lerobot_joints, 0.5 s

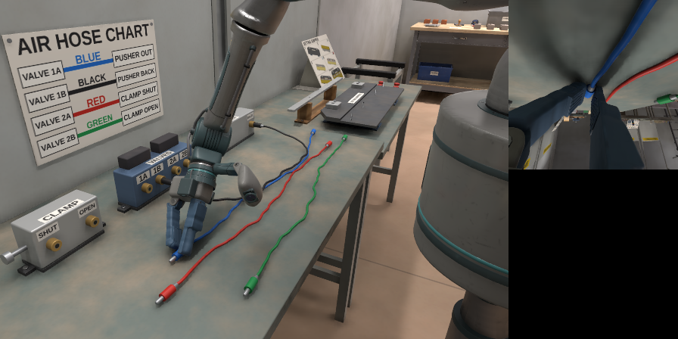R joints -32 79 78 -114 -52 45, 425 455 869, -43 58 -69, -89 -41 20, 13. Torso joints 412. Base. Camera -148 726 1346, 71 -56 -44, -62 -79 0
{"j1.pos": -31.9, "j2.pos": 79.3, "j3.pos": 78.2, "j4.pos": -113.7, "j5.pos": -51.5, "j6.pos": 44.9, "grip.pos": 15, "t1.pos": 412.1, "forward.pos": 0.0, "left.pos": 0.0, "turn_left.pos": 0.0}

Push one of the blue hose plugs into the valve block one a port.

{"j1.pos": -31.7, "j2.pos": 76.7, "j3.pos": 82.1, "j4.pos": -110.0, "j5.pos": -50.1, "j6.pos": 43.2, "grip.pos": 0, "t1.pos": 412.2, "forward.pos": 0.1, "left.pos": 0.0, "turn_left.pos": 0.0}
